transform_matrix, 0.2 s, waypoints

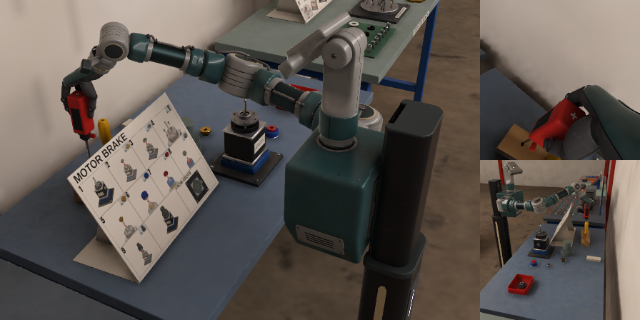R 738 1 1029, 1 6 -100, 99 17 2, 35, tips 19 20 125, 23 71 126, 6 70 125, -10 43 56, -22 41 51. Base. Camera -275 972 1803, 41 -71 -57, -88 -48 -2
matrix: -0.171 0.985 0.010 0.738 0.983 0.170 0.064 0.001 0.061 0.021 -0.998 1.029; gripper: 0.035; thumb: 0.019 0.020 0.125; index: 0.023 0.071 0.126; middle: 0.006 0.070 0.125; ring: -0.010 0.043 0.056; little: -0.022 0.041 0.051
base: 0.000 0.000 0.000

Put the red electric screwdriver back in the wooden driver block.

matrix: -0.167 0.986 0.010 0.740 0.984 0.166 0.064 0.002 0.062 0.021 -0.998 1.013; gripper: 0.021; thumb: 0.021 0.064 0.106; index: 0.021 0.047 0.117; middle: 0.005 0.049 0.116; ring: -0.010 0.043 0.055; little: -0.021 0.041 0.052
